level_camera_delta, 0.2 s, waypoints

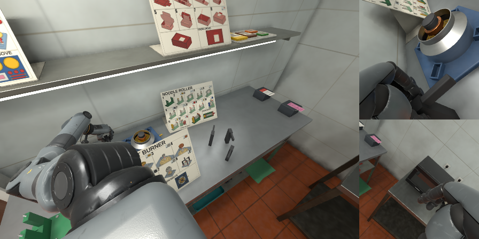R 566 183 -84, 0 100 0, 81 0 58, 96, tips 17 -13 122, 29 106 123, 6 107 125, -18 107 121. L -445 668 542, -12 99 11, -72 -1 -69, 14, tips 16 -30 124, 25 -60 125, 6 -60 124, -13 -41 64. Base. Head 54 43. Camera 768, 0 68 73, 100 0 0

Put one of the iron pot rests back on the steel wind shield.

R500500500t500500500 L500488500500500500486t505464484i498521491m500515492r500500498 B500500500
